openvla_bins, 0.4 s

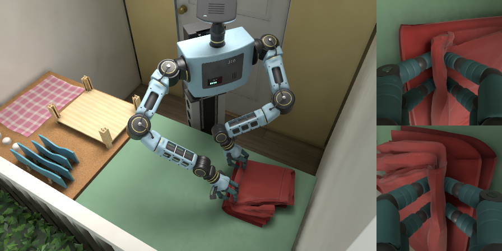R 200 310 1363, 65 64 40, -69 29 67, 4, tips 19 -12 129, 19 8 128, -19 10 129, -19 -11 129. L 255 185 1473, 53 68 51, 79 -17 -59, 3, tips 18 11 129, 19 -8 128, -19 -9 129, -19 11 129. Base. Camera 1282, -6 -67 -74

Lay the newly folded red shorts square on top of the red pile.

126 128 131 128 128 128 0 128 128 128 128 128 128 128 128 128 128 128 128 125 127 132 129 127 128 0 128 127 128 128 128 128 128 128 128 128 128 128 128 128 128
